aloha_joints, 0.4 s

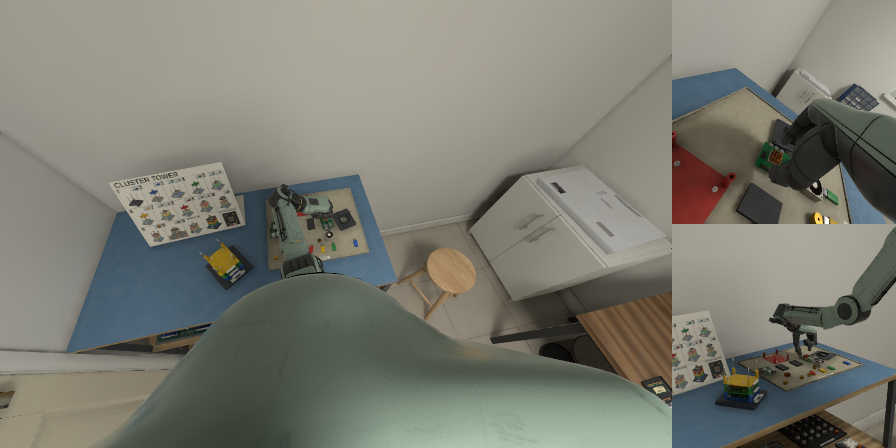R joints -8 30 55 -47 -87 98, 687 -74 55, 6 -16 -99, 7 -98 17, 25, tips 20 25 149, 20 87 150, 8 52 89, -13 49 80. Torso joints 797. Base. Camera 97 -14 912, 52 -11 -85, -20 -98 0
[-0.145, 0.521, 0.959, -0.814, -1.525, 1.714, 0.22, 0.020, 0.025, 0.149, 0.020, 0.087, 0.150, 0.008, 0.052, 0.089, -0.013, 0.049, 0.080, 0.797, 0.000, 0.000, 0.000]

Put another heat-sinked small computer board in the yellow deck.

[-0.144, 0.517, 0.948, -0.815, -1.507, 1.718, 0.22, 0.020, 0.025, 0.149, 0.020, 0.087, 0.150, 0.008, 0.052, 0.089, -0.013, 0.049, 0.080, 0.797, 0.000, 0.000, 0.000]
